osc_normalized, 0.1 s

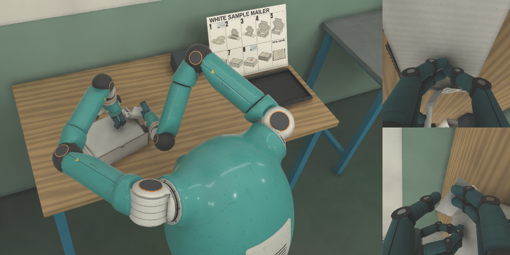R 503 -50 956, 91 -27 -30, -35 -18 -92, 16, tips 0 -17 145, 12 15 146, -12 16 147. L 545 47 898, 1 -21 -98, 100 4 0, 0, tips 0 3 144, 12 -4 146, -12 -6 146. Base. Camera -416 582 2123, 48 -46 -75, -61 -78 10

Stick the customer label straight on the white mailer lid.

[0.000, -0.003, 0.005, 0.000, 0.000, 0.000, 0.74, 0.000, 0.000, 0.000, 0.000, 0.000, 0.000, 0.000, 0.000, 0.000, -0.001, -0.001, -0.007, 0.000, 0.000, 0.000, 1.00, 0.000, 0.000, 0.000, 0.000, 0.000, 0.000, 0.000, 0.000, 0.000, 0.000, 0.000, 0.000]
